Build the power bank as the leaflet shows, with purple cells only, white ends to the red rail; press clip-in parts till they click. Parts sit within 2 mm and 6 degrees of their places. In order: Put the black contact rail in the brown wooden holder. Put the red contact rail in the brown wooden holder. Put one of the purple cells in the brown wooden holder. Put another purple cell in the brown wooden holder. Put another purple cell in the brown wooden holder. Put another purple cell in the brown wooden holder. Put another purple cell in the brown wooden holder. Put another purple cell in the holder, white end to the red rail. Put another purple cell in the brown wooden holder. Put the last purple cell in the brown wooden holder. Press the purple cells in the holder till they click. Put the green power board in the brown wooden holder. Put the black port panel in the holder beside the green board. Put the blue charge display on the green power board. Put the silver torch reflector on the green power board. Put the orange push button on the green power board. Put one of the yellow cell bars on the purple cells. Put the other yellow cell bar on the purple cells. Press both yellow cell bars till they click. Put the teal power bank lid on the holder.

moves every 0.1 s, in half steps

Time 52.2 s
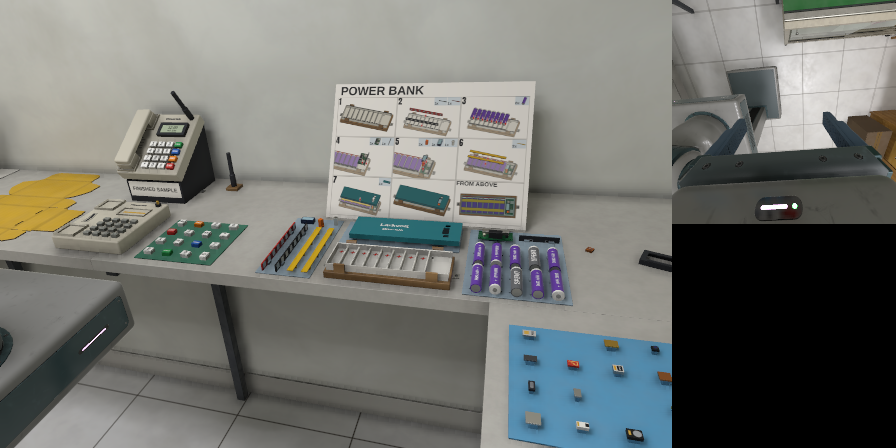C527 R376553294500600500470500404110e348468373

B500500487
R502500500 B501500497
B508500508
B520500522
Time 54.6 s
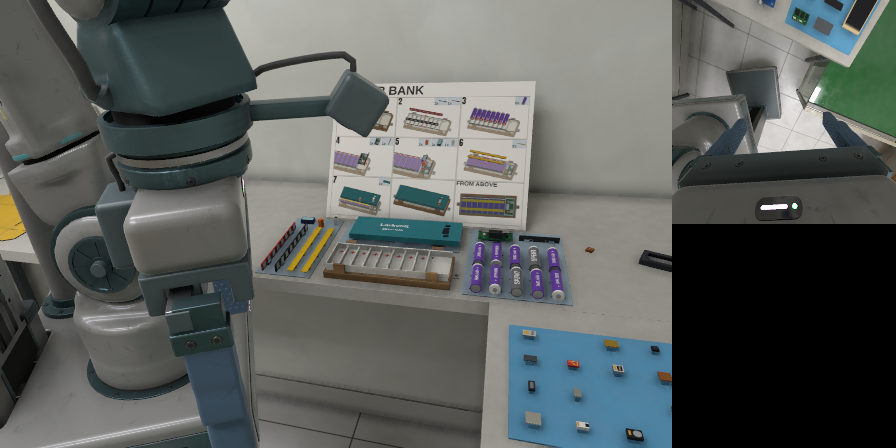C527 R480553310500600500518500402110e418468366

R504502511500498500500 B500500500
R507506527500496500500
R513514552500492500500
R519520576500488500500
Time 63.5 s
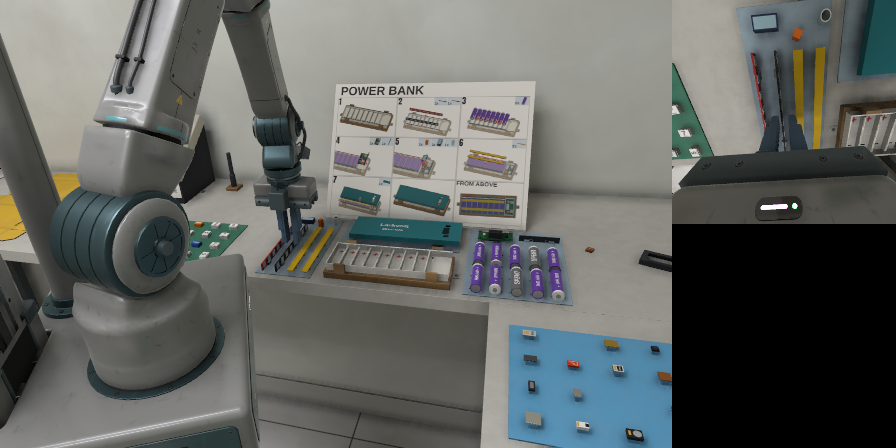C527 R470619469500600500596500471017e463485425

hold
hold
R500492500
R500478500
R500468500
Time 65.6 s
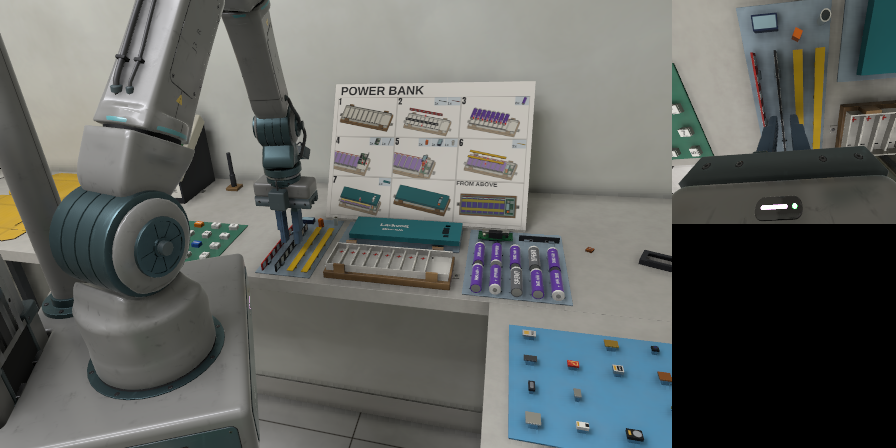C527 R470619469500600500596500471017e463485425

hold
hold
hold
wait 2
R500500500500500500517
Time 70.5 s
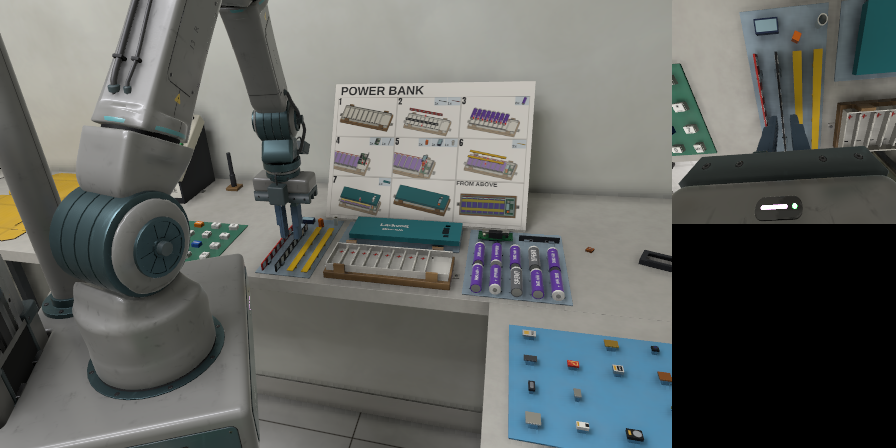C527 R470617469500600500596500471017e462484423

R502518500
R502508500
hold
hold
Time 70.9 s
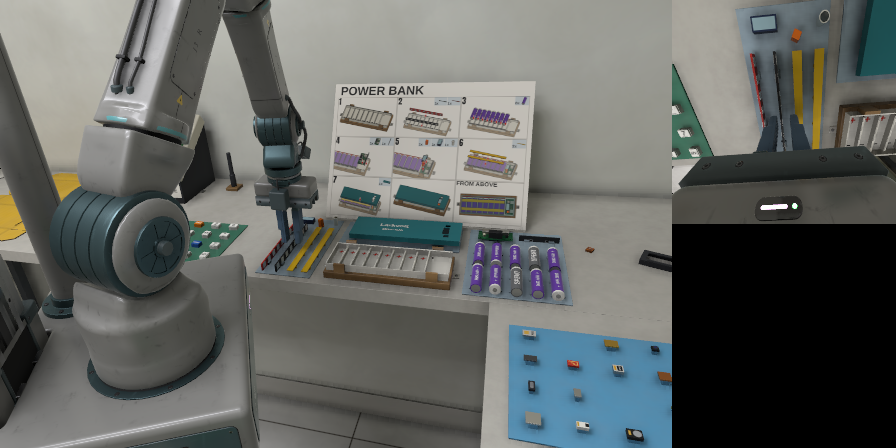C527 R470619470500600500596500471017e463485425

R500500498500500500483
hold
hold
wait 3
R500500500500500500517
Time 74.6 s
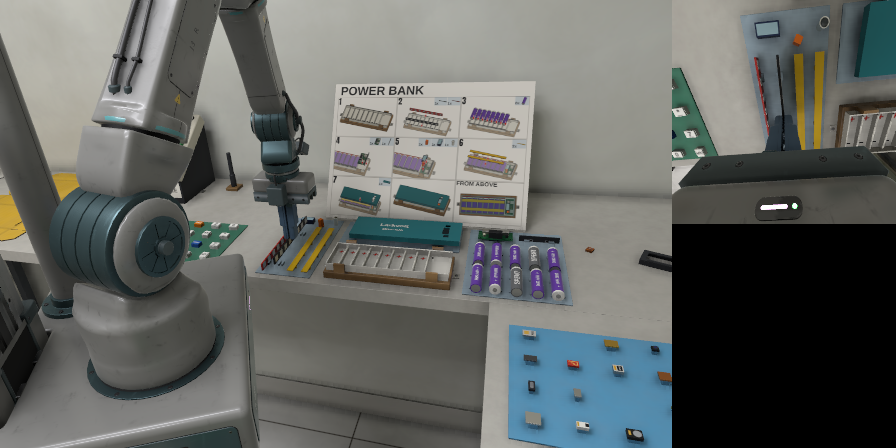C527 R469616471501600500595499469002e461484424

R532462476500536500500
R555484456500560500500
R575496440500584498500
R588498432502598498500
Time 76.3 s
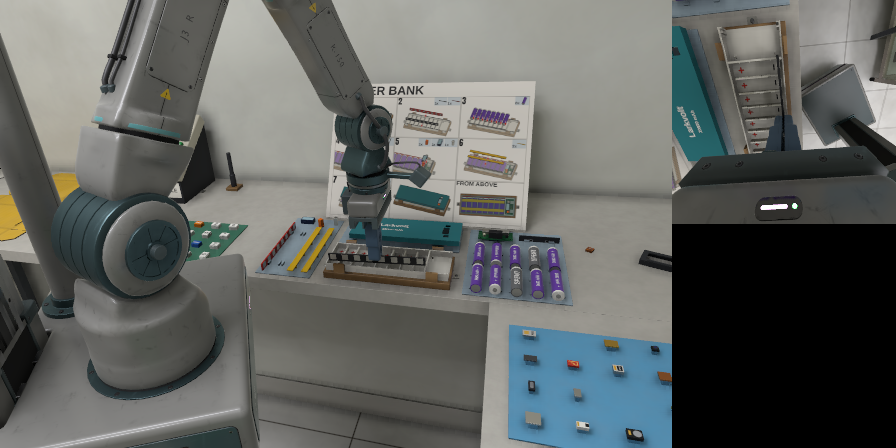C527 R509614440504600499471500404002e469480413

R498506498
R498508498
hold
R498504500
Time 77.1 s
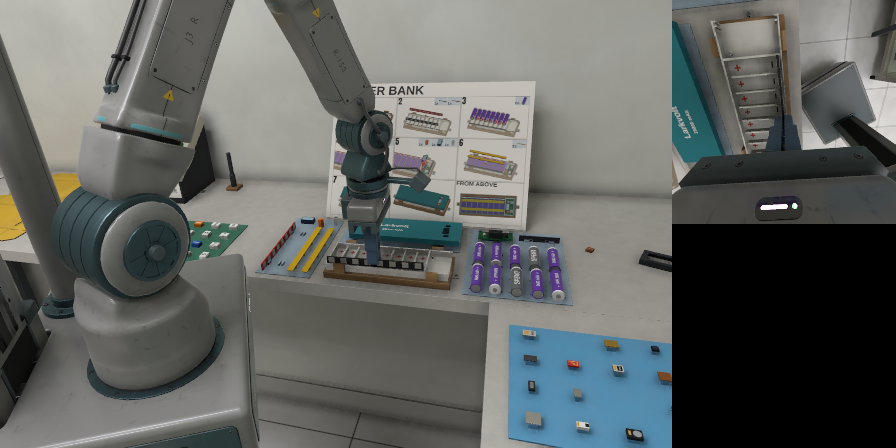C527 R508616439502600499471499404002e470482414

R500510498501500504500
R500510500
R502510500
R500506500
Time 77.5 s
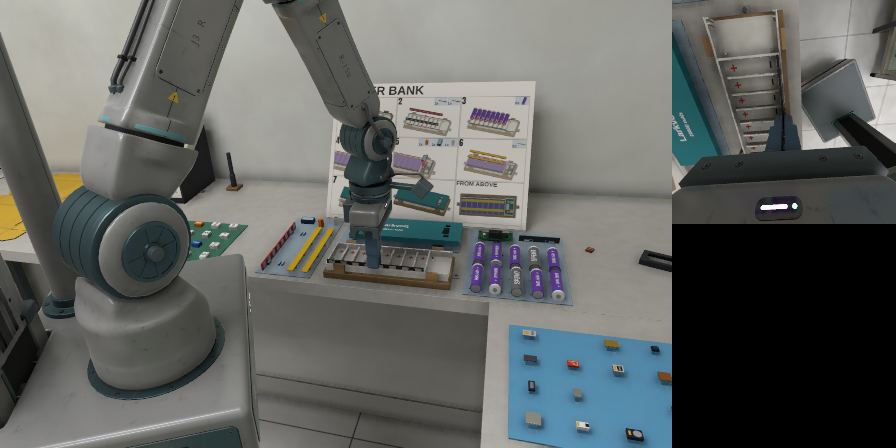C527 R508618439500600499471499404002e473483414

hold
R500502500
hold
R500502500500500500511
hold
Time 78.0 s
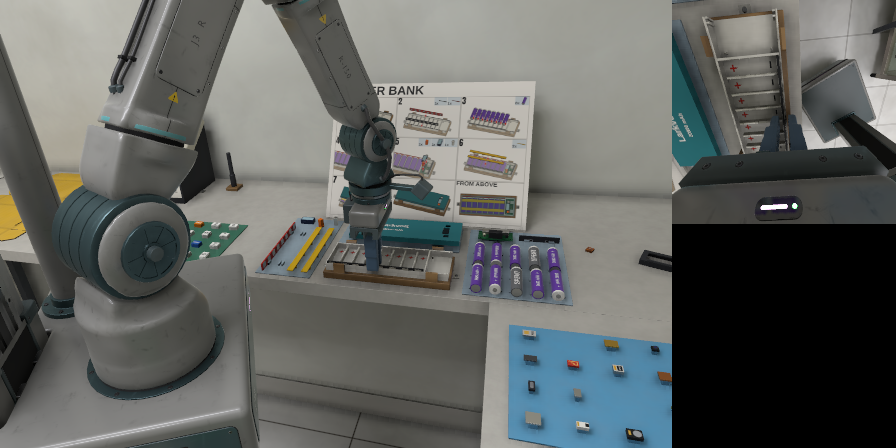C527 R508618439500600499471499404013e473483415

hold
hold
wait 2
R500484500
R498470500
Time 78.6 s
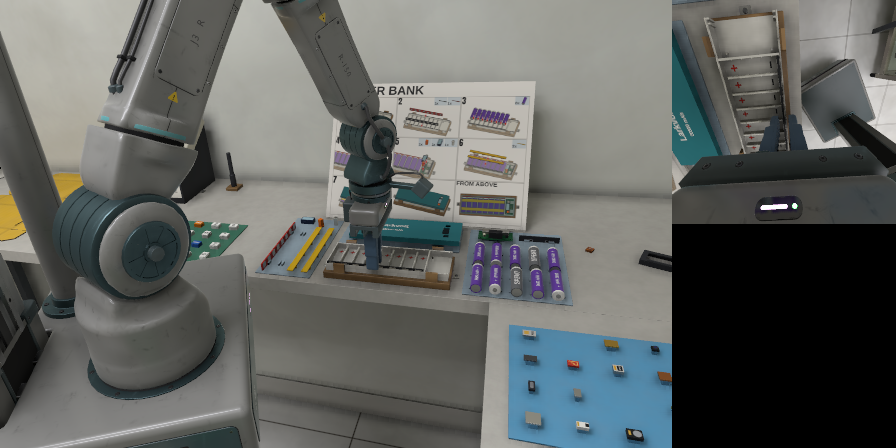C527 R508616439500600499471499404013e472482414

R491462506500492500500
R480466514500480500500
R457478534500456500500
R430492551500432500504
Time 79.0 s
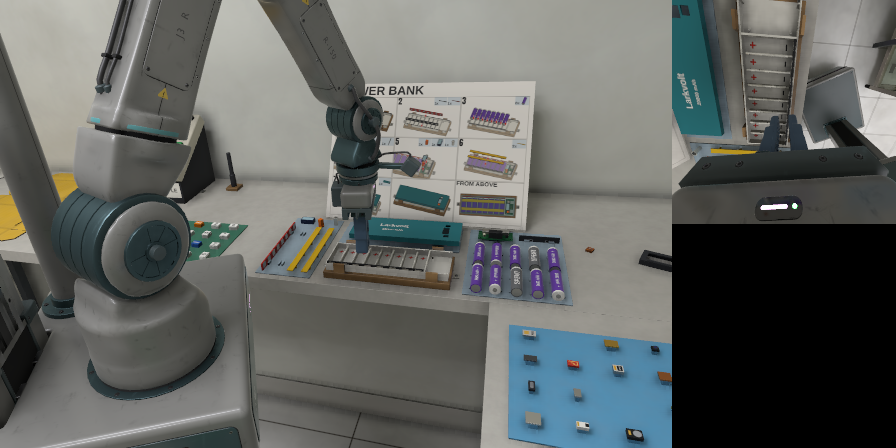C527 R502610444500600499492499400013e467479411

R410500567500412500500
R403502572500404500500
R399500575500400500500
R399500575500400500500
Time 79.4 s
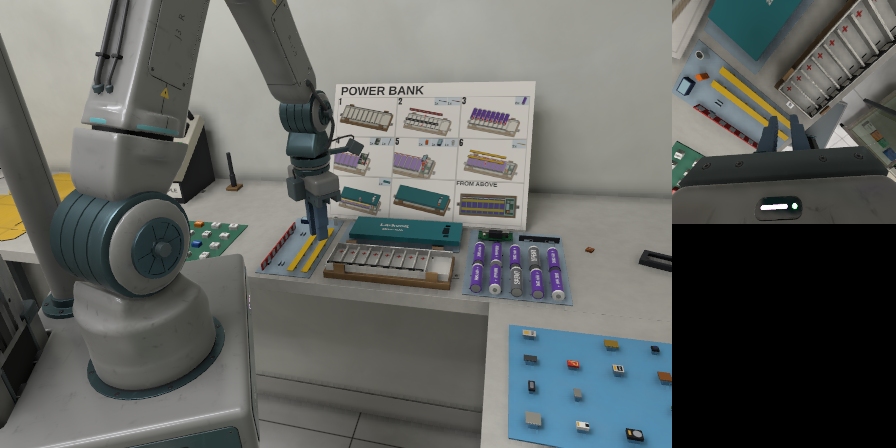C527 R481611459501600499558499419017e461479415

R401500572500404502500
R408502567500410502500e479512532
R428510553500430502500
R450516537502452500500
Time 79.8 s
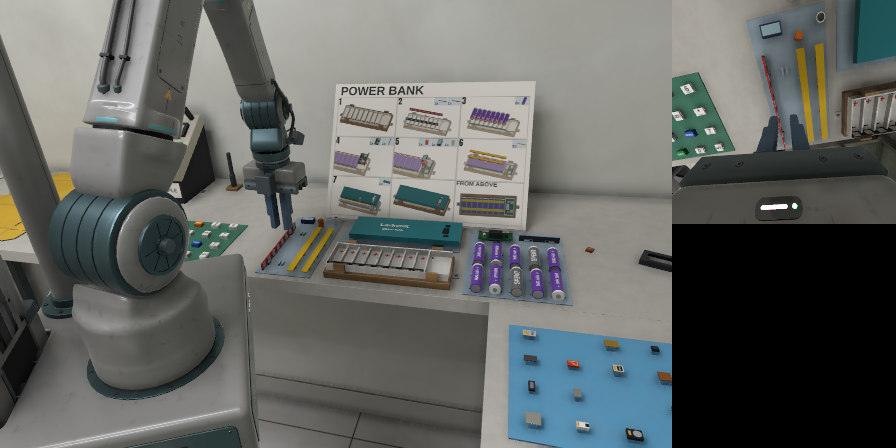C527 R464612472501600499593499464017e457481421

R477516518502476500500
R493512505
hold
hold
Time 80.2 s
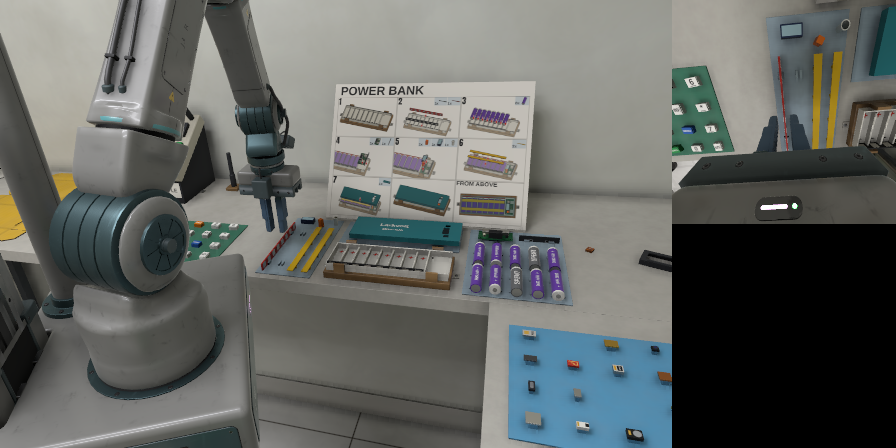C527 R463614473501600500596499471017e457483424

hold
R500506500
R500514500
R500526500
R500532498
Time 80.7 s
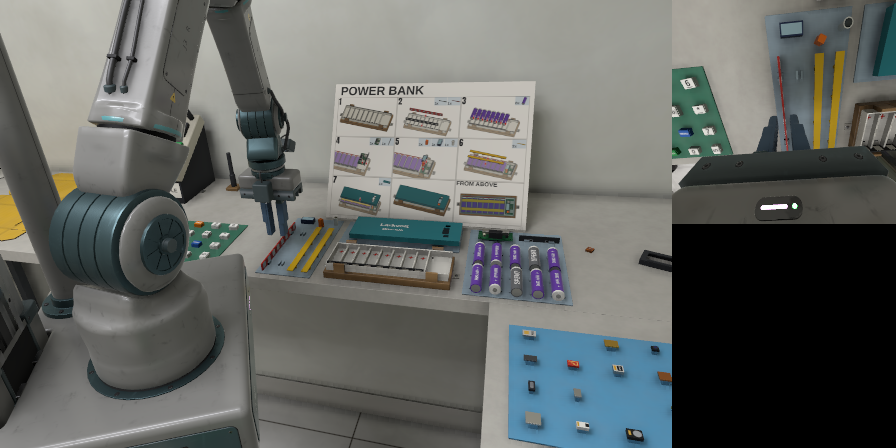C527 R462617473501600500596499470017e457484426

R502528498
R502520500
hold
R500502500
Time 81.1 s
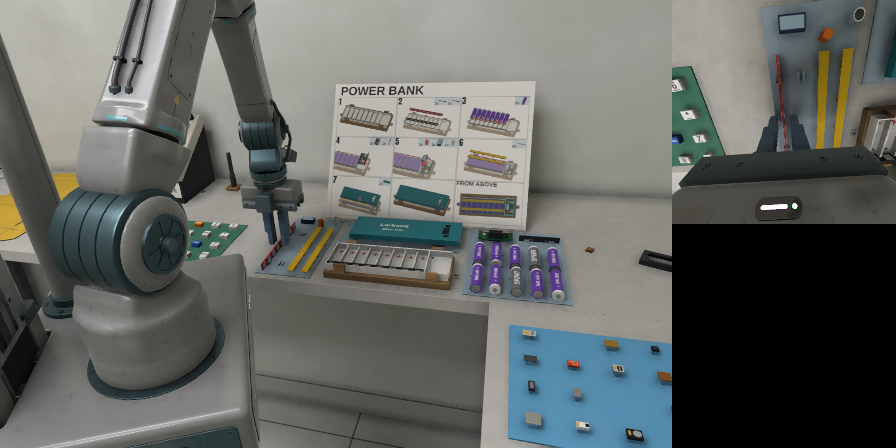C527 R463621473501600500596499470017e458487429

hold
R500500500500500500483
R500500500
hold
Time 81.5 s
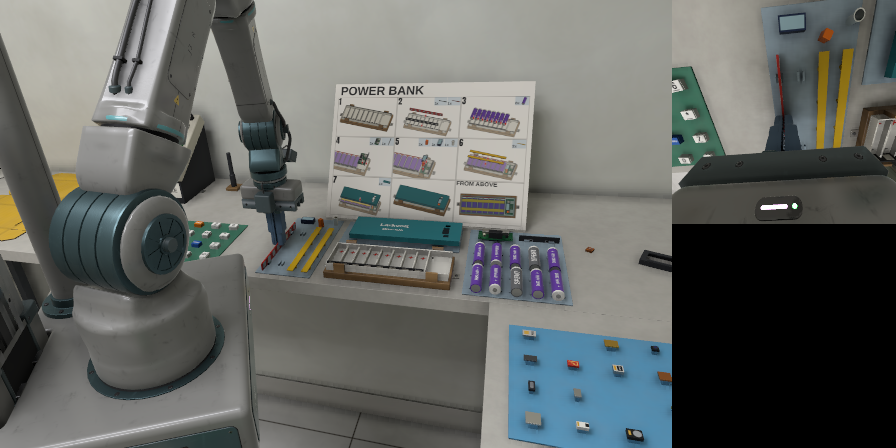C527 R463621473501600500596499470002e458487429

hold
hold
hold
R500486500
R500468500
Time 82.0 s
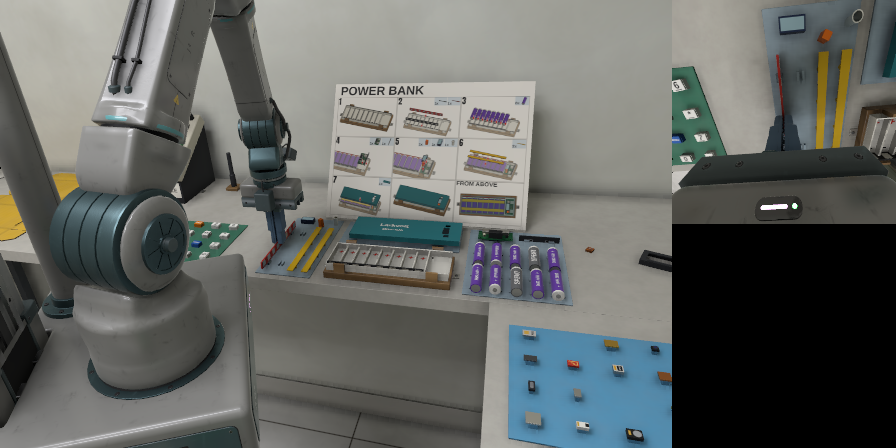C527 R463620473501600500596499470002e458486429

R506452497500504500500
R515448493500514500500
R540464485500536500500
R569484476500560500500
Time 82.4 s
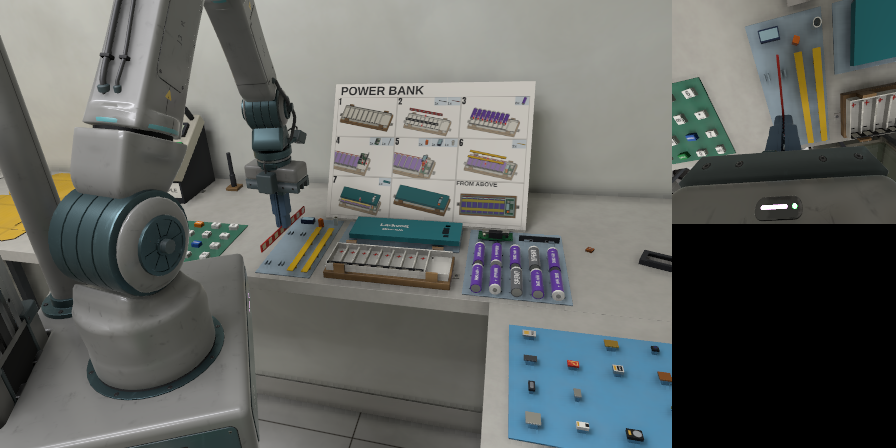C527 R468611471501600500589499454002e457481421

R596498467500584498500
R611498464500598498500
R619498461500604498500
R621500459499604496500
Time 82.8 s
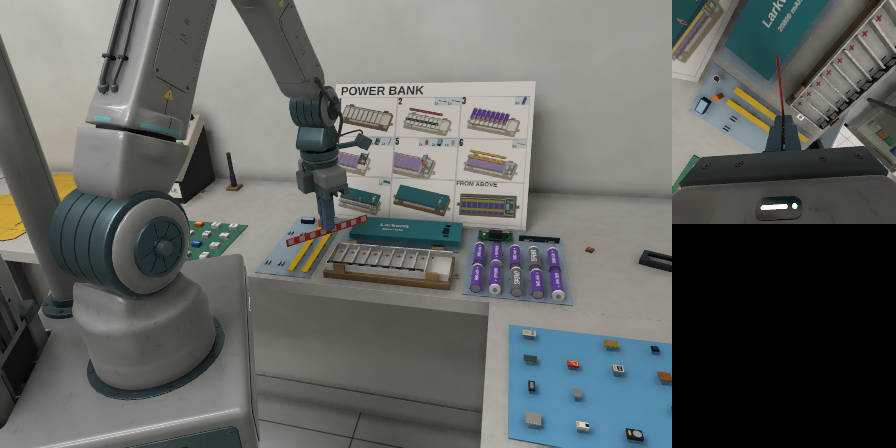C527 R491611463502600499537498407002e462481419

R615502460501600496500
R607502463501594496500
R584506471502574498500
R557512478502550498500
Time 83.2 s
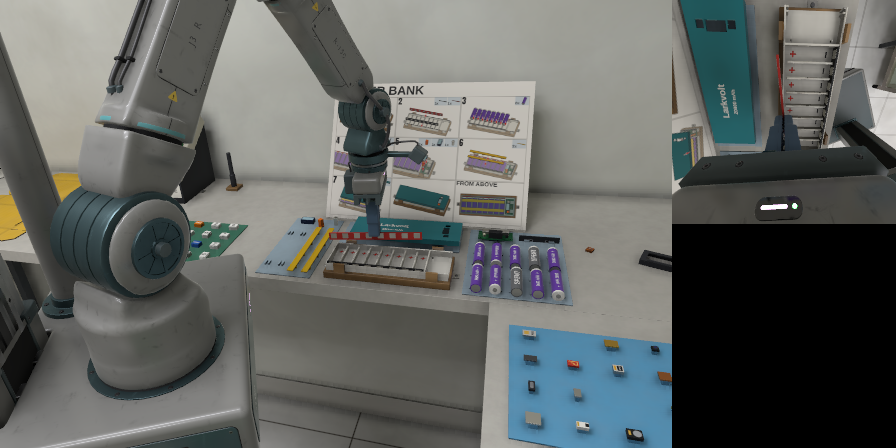C527 R511612456503600498478499403002e468484421

R529514489500526498500
R510510496
R500506500
hold
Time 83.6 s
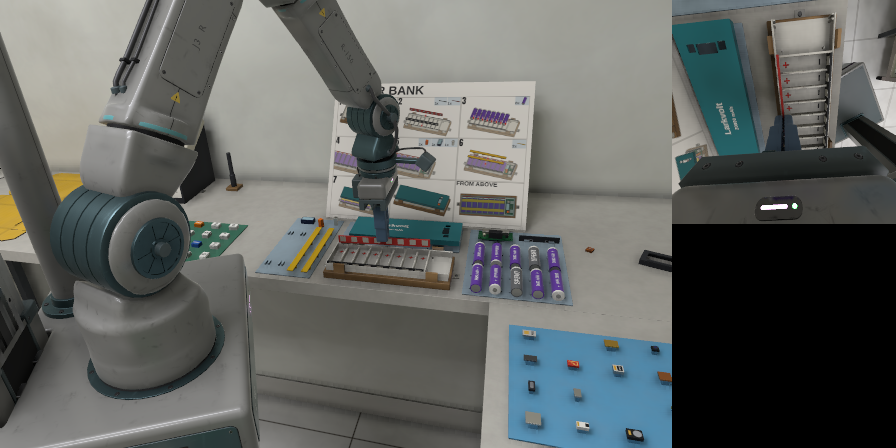C527 R513614456504600498470499405002e469486422

hold
hold
R500502502
R500504502
R500506500
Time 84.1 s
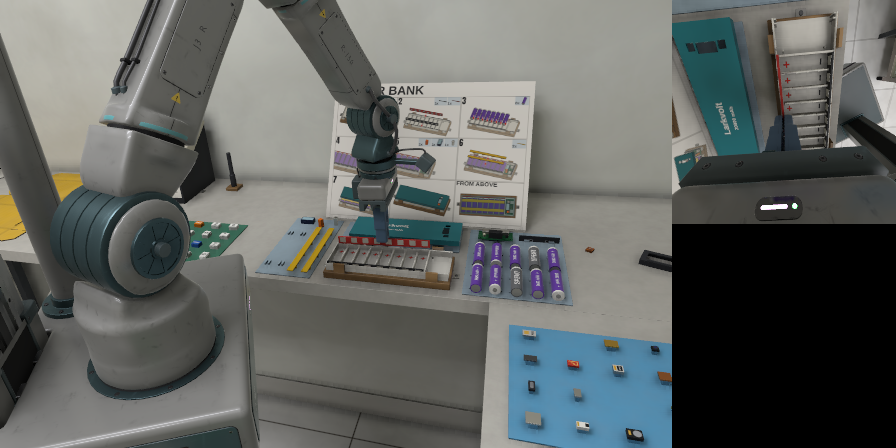C527 R513614456504600498471499404002e470486423

R500504500
R498504500
hold
R498504502502500502500
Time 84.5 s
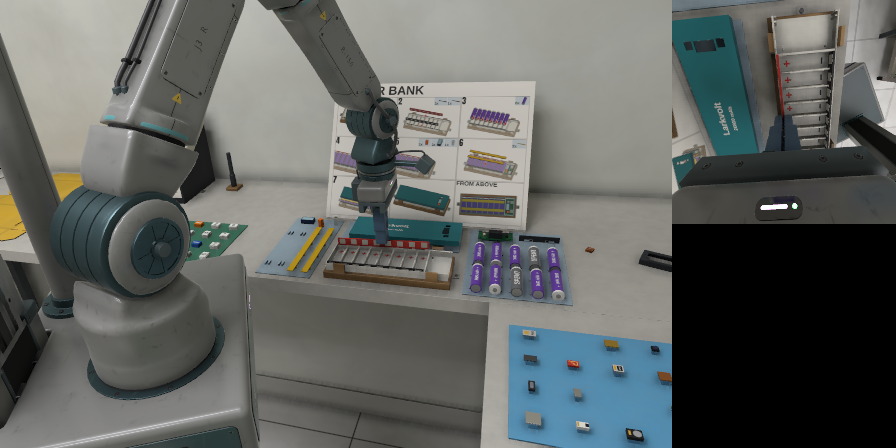C527 R513615456503600498471499404002e470487423

R500504500503500504500
R500508500503502506500
R500510502
R500514502
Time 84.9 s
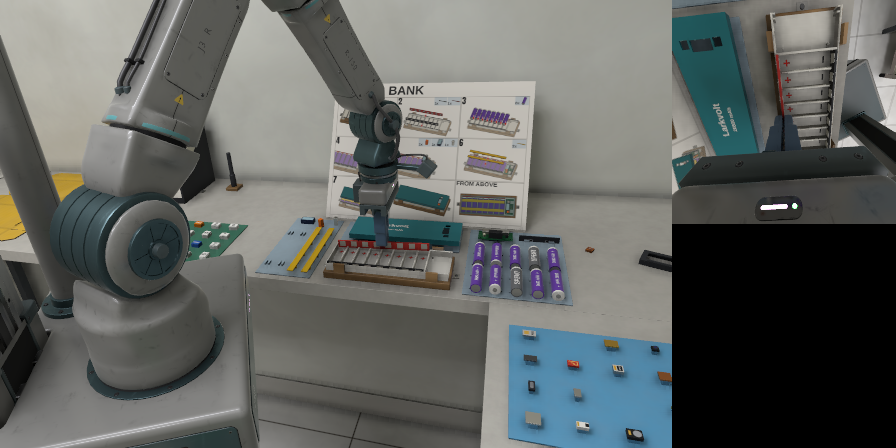C527 R513616456501600499470500405002e472487423

R500514502
hold
R500510502500500502500
hold
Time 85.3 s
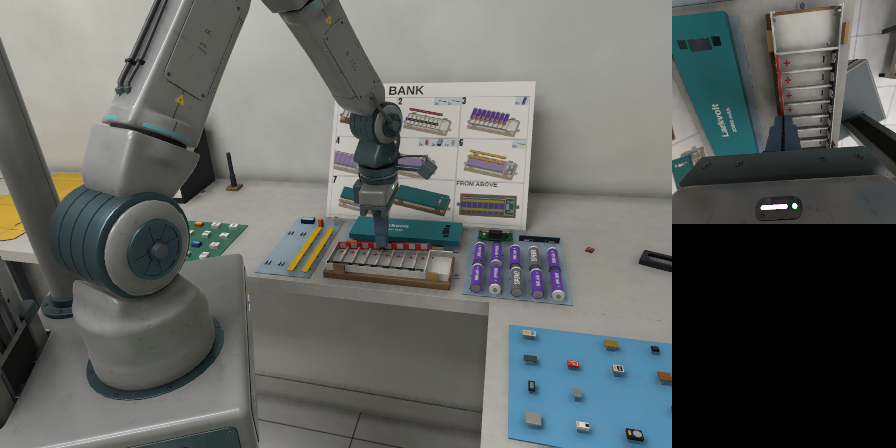C527 R513617456501600499470499405002e472488423

hold
R502502500500500500500
R502494500500500498500
R502484498499500496500
R502480498499500494500
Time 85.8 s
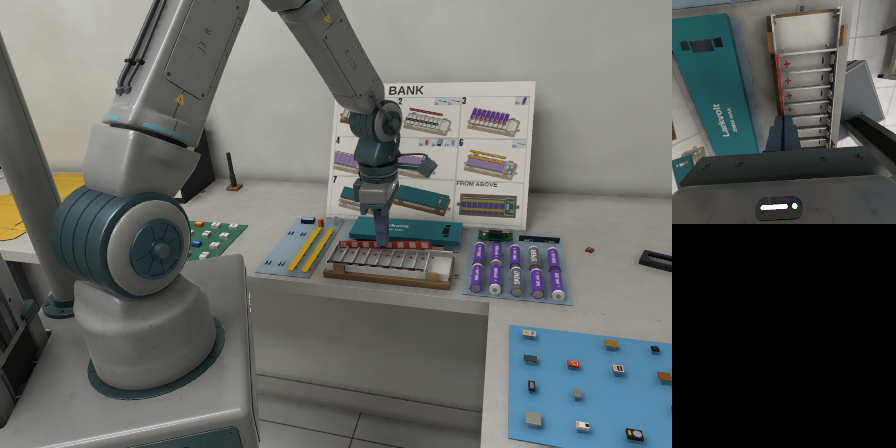C527 R513615456502600499470499404002e471487423

R500486498
hold
hold
hold
R500502500
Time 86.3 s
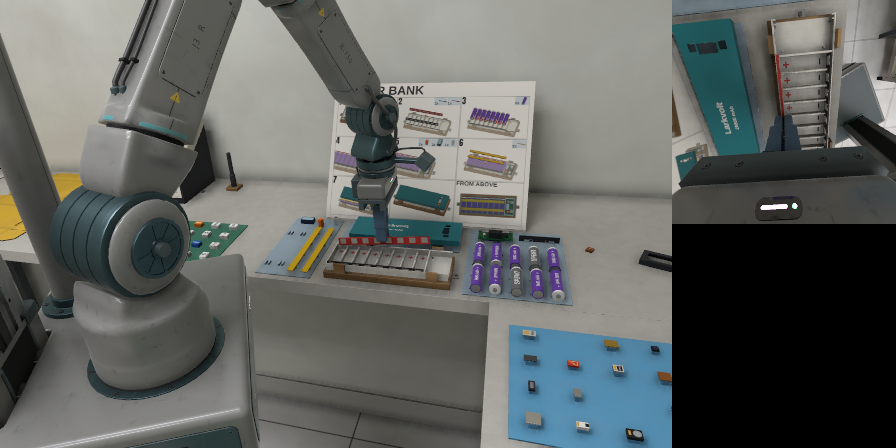C527 R513614456504600498470499404002e469486422

R500506500
R500506500
R500504500
R498504500
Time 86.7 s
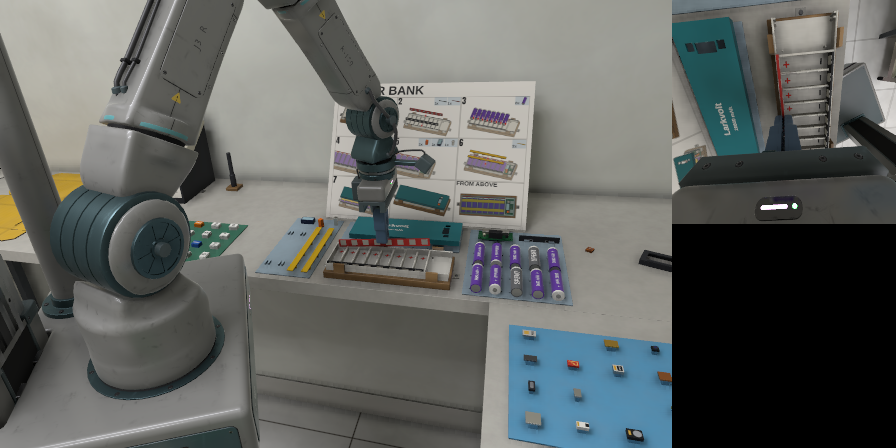C527 R513615456504600498470499404002e470486423

R498504502
R498504502501498504500
R498504500503500506500
R500506500503500506500
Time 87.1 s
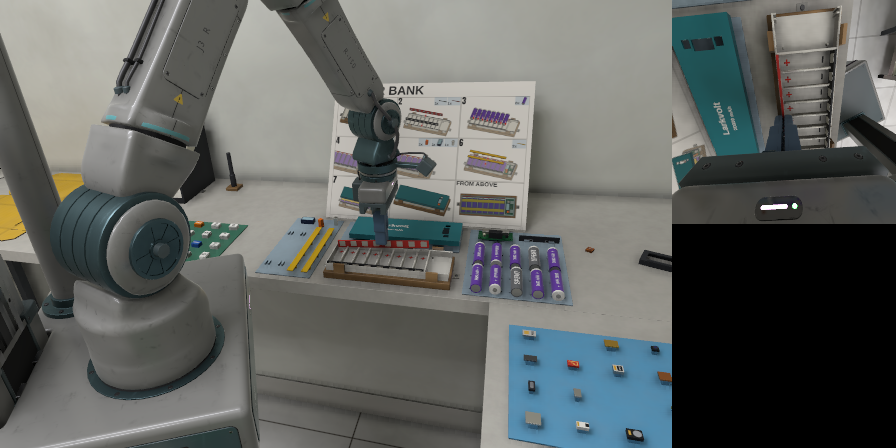C527 R513616456501600499470500404002e471487423

R500508500
R500512502
R500512502
hold
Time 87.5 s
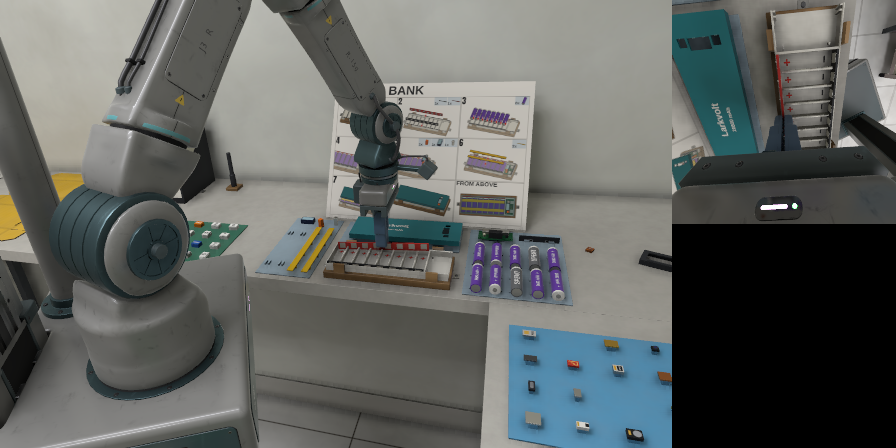C527 R513617456501600499471500404002e472488423

R500510502
hold
hold
R502496500499500496500
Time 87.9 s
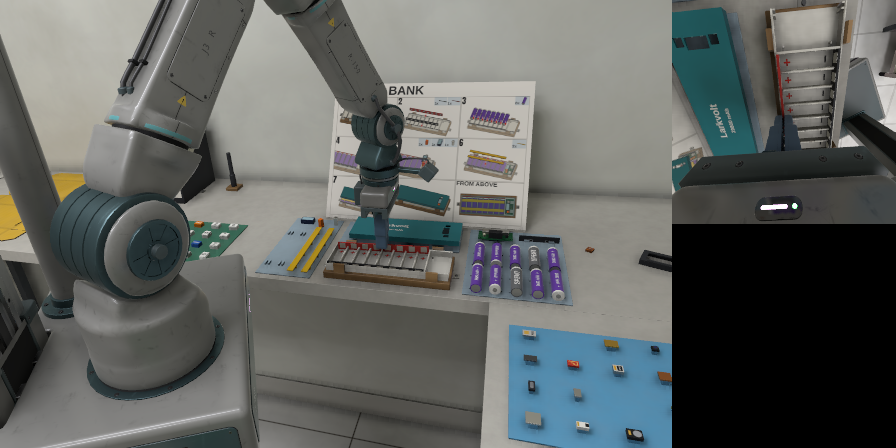C527 R513617456500600499471499404002e473488423

R502486500499500494500
R502478498499500494500
R502478498499500496500
R502488498
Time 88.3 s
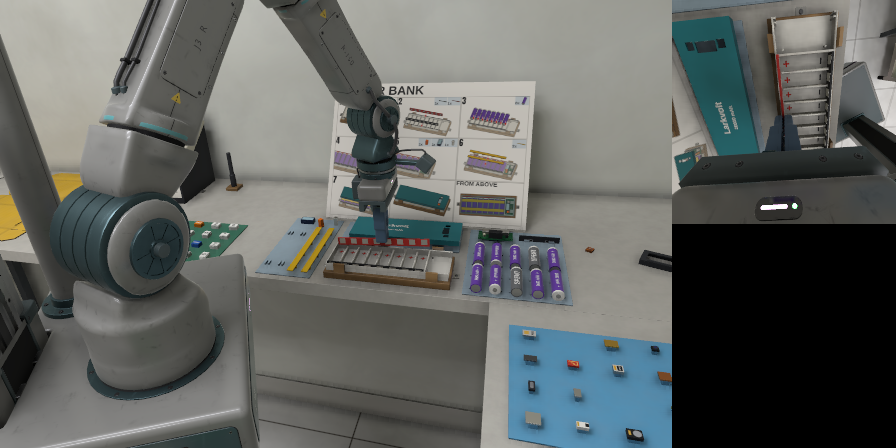C527 R513614456503600499471500404002e470486422

R502496500500500498500
hold
hold
R500502500
R500504500
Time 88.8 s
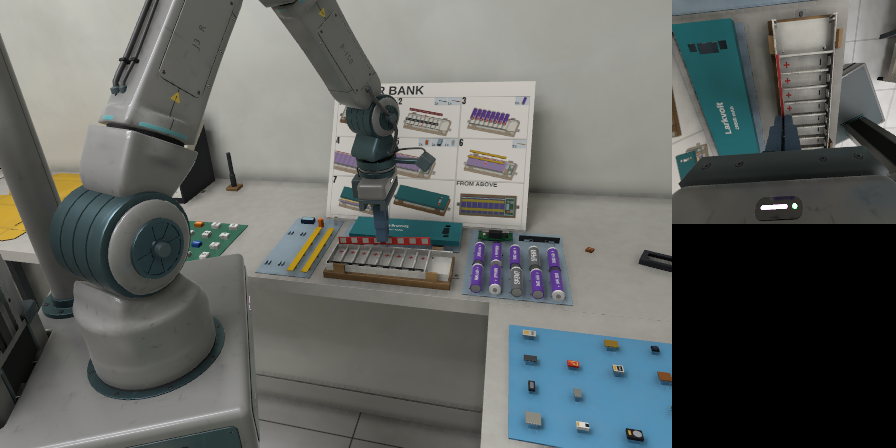C527 R514614456504600499471500404002e469486422

R498506500
hold
R498504500
hold
